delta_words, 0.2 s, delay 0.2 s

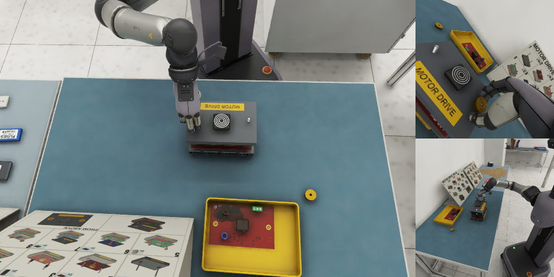R -61 652 312, 0 100 2, 3 2 -100, 33, tips 13 16 105, 20 61 105, 5 62 105, -8 34 54. Base. Camera 775, -4 93 36, 100 5 0

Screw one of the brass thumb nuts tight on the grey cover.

R left 1 near 1 tipnear 1 ccw 57 close 1t500500500i500500500m500500500r500500501 B500500500
